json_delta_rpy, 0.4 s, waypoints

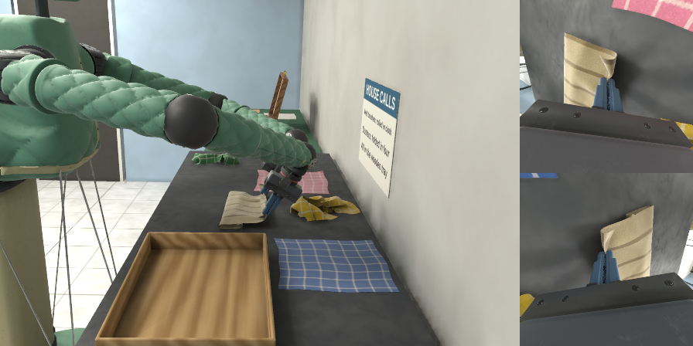R 747 -96 889, -49 0 -87, -87 -1 49, 2. L 740 98 888, -49 0 -87, 87 0 -49, 2. Base. Camera 720 -1458 1431, 0 96 -29, 100 0 2

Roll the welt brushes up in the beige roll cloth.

{"right": {"position": {"x": 4.3, "y": -0.8, "z": -9.5}, "rotation": {"roll": 0.0, "pitch": 0.8, "yaw": 0.0}, "grip": 0.00}, "left": {"position": {"x": 4.1, "y": -0.1, "z": -8.8}, "rotation": {"roll": -0.1, "pitch": 0.8, "yaw": 0.0}, "grip": 0.00}}
